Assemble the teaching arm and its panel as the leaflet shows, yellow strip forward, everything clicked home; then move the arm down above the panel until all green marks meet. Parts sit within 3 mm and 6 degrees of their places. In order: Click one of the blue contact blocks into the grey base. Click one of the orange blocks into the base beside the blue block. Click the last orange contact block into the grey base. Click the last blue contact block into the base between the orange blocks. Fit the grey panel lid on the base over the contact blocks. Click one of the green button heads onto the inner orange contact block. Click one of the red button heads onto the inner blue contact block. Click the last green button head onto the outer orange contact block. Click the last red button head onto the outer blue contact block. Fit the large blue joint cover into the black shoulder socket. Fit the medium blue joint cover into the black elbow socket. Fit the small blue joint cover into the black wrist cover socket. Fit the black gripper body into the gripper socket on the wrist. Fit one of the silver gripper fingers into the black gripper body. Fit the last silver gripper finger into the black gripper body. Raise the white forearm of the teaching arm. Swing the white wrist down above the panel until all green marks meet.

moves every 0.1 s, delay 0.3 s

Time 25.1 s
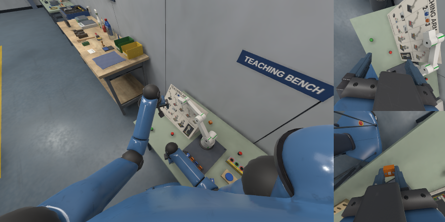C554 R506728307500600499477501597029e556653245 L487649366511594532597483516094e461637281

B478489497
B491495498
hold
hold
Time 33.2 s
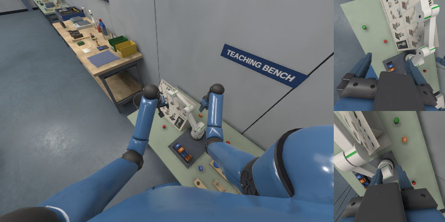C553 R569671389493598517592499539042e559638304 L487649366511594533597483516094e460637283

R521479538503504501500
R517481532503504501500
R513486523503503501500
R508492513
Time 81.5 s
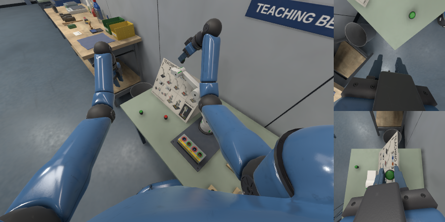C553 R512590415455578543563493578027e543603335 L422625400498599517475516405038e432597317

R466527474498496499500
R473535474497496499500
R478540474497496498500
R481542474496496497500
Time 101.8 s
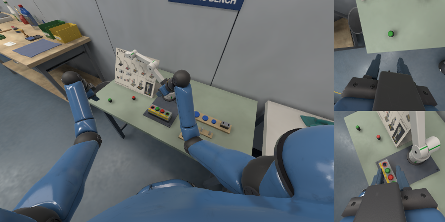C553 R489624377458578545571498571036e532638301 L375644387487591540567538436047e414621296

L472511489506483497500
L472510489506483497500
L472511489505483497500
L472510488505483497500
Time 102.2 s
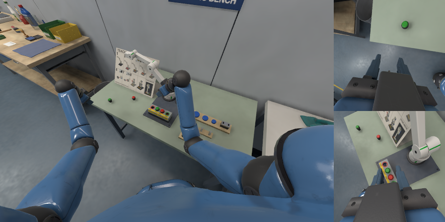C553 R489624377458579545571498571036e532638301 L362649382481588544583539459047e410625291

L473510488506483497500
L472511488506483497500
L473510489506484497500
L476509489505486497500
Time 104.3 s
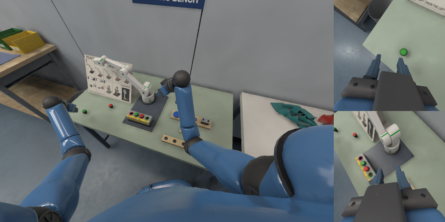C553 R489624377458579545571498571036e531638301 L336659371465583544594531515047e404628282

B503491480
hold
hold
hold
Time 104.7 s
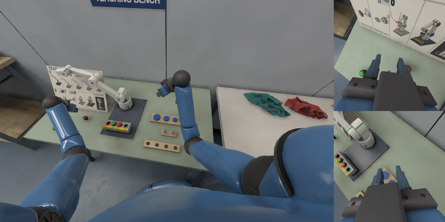C553 R488624377457578545571498571036e531638301 L336658371465582544594532515047e404628283

hold
hold
hold
hold
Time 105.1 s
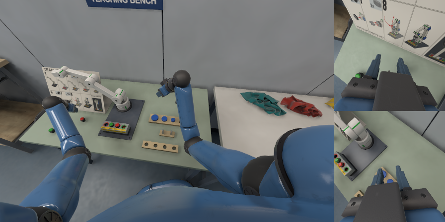C553 R489624377458579545571497571036e532638302 L337659371465582545594531515047e405628283

hold
L496501495501498499500
L492502490503495499500
L488503486505492499500
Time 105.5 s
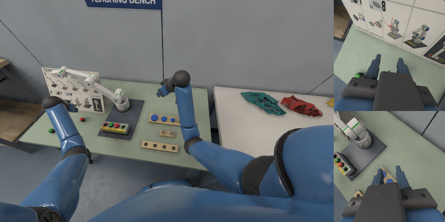C553 R489624377458579545571498571036e532638301 L336659371465582545594531515047e404628283

L485504482506489498500
L482504478507487497500
L481505475508487497500
L479504474508486497500
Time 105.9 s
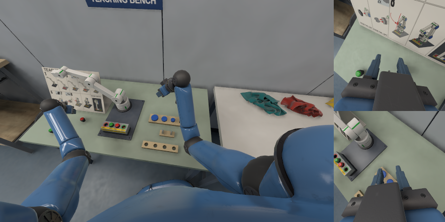C553 R489624377458578545571498571036e531638301 L332660366462581546592529526047e404631279

L479505474508486497500
L480505475508486498500
L480506475507486498500
L480505476508486497500
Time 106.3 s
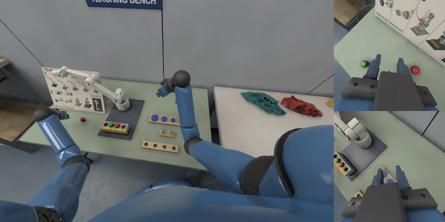C553 R489624377458578545571498571036e532638301 L322662354456577547585518550047e404635272

L482506477508487497500
L484505481507488498500
L486505486506489498500
L490504491505492498500
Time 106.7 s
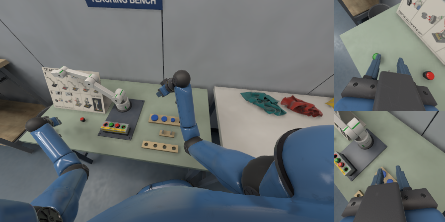C553 R489624377458578545571498571036e532638301 L314665344450573546574509567047e403638266

L494503495503494499500
hold
L499500500
L500499500501500500500
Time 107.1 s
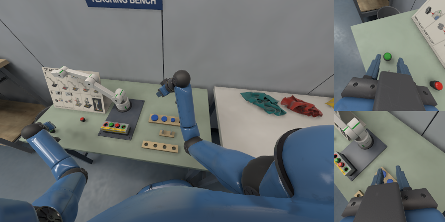C553 R489624377458578545571498571036e532638301 L309667339446571544563500577047e403638264

L500499500
hold
hold
hold
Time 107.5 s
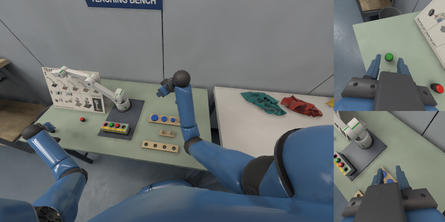C553 R489624377458578545571498571036e532638301 L308667339445571544562499578047e403638264

hold
L500500501
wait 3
L497504503499500500500
L493509506
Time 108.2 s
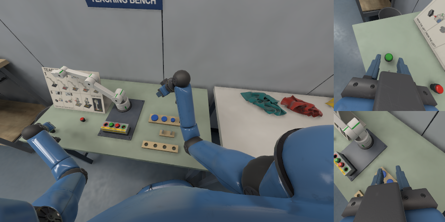C553 R489624377458579545571498571036e532638301 L308667339445571544562500578047e403638264

L492511506
L492511506
L493509506
L494508505
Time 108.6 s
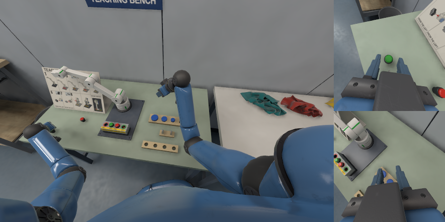C553 R489624377458579545571498571036e532638301 L305671341445571544562500578047e401636266

hold
hold
hold
L500500500500500500460
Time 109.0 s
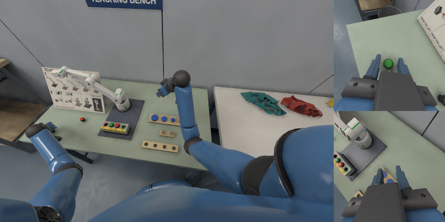C553 R489624377458579545571498571036e532638301 L303674343445571544562500578047e399634268

L500500500500500500460
L500500500500500500460
L500500500500500500460
hold
hold
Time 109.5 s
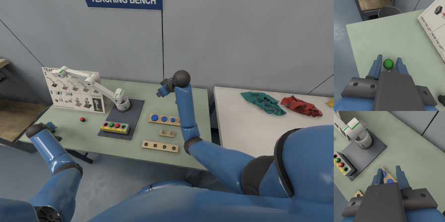C553 R489624377458579545571498571036e532638301 L303674343445571544562500578028e399634268

L500494500
L500485500
L500479500
L500477500
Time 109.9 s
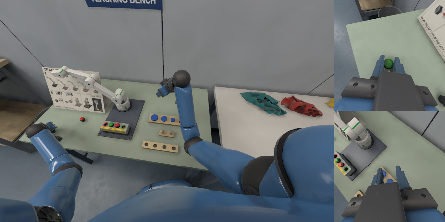C553 R489624377458579545571498571036e532638301 L303672343445571544562500578027e399634268

L505480500
L513486501
L525489502500501501500
L537489504500502501500
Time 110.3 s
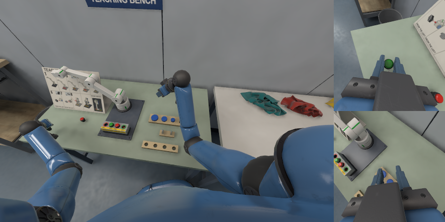C553 R489624377458579545571498571036e532638301 L305663343445571544562500578027e399634268

L545489504500502501500
L550490504500503501500
L552491504500503500500
L552492504500502500500
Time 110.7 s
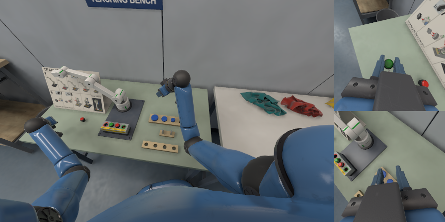C553 R489624377458579545571498571036e532638301 L319659345445570545564501577027e408640266

L553493503500502500500
L553493503500503500500
L553492502500503500500
L554492501500503500500
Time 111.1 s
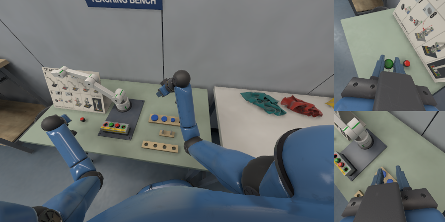C553 R489624377458579545571498571036e532638301 L346655346446570547567501574027e420646261

L554493501500503500500
L553493501500503499500
L553493500500504499500
L554493499499504500500
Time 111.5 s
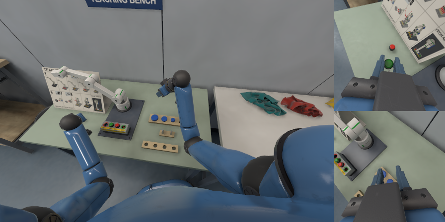C553 R489624377458579545571498571036e531638301 L367652347448570549570502572027e431650256

L554494499499504500500
L554494499500504499500
L554495498500504499500
L554496497500504499500
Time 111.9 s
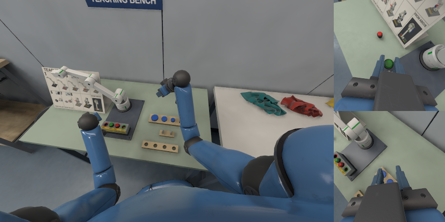C553 R489624377458579545571498571036e532638301 L390649346451570552574502568027e438652252

L552498497500504499500
L548500497500504499500
L540502498500504499500
L530503498
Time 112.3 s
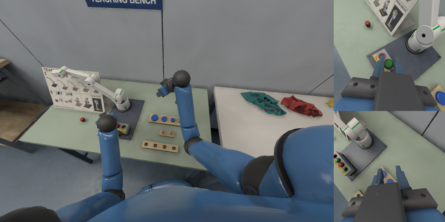C553 R489624377458579545571498571036e531638301 L414647345455570555577501563027e443653248

L518503499500502500500
L507502500
hold
hold
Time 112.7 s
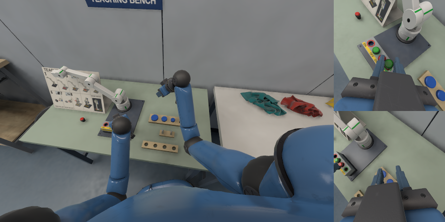C553 R489624377458578545571498571036e531638301 L428648344457571556580500560027e445653246

L500506500
L500512500
L500515500
L500515500
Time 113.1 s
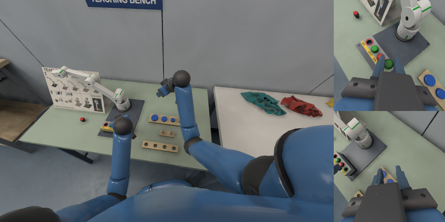C553 R489624377458578545571498571036e531638301 L428650344458571557580500560027e445653245

L500513499
L500510499
L500509500
L500509500500500499500
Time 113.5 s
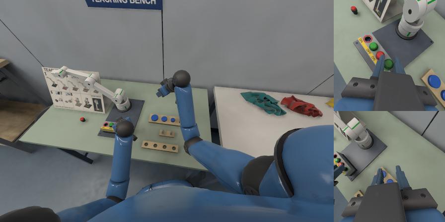C553 R489624377458579545571498571036e532638301 L428656344458571557580500560027e444653242

L500508500
L500507500
L501505500
hold
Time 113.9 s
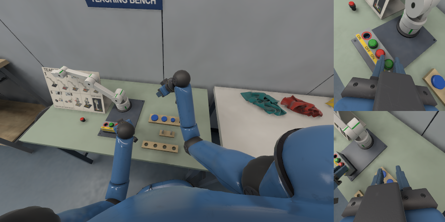C553 R489624377458578545571498571036e532638301 L428660344458571557580500560027e444654240

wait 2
L500504501
L499506501
L498508502
L498510503
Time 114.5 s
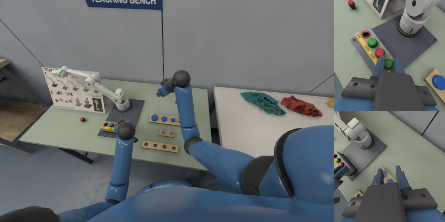C553 R489624377458578545571498571036e531638302 L428661344458571557580500560027e444654239

hold
hold
L499506502
L500502501
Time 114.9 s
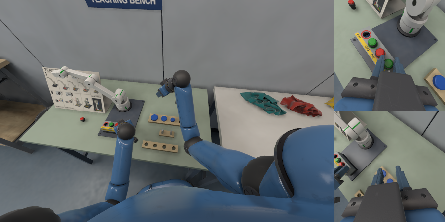C553 R489624378457578545571497571036e531638302 L427661345458570557580500560027e443654240

L501499500
L501497499
hold
hold
